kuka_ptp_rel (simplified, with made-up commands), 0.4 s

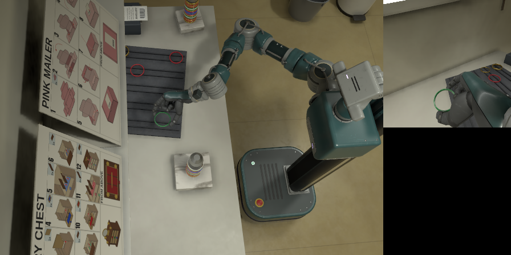R joints 71 48 -64 114 37 -72 118, 634 -91 198, 46 59 -67, 78 -62 -1, 37, tips 15 11 124, 15 82 125, 6 44 67, -10 41 60, -22 40 54. Torso joints 622. Base. Camera 687 458 1514, -11 -36 -93, -99 10 8

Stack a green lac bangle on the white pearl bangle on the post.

PTP_REL {A1 1.83, A2 -4.58, A3 1.07, A4 7.32, A5 3.13, A6 -3.03, A7 -0.43}
GRIP(21.1)
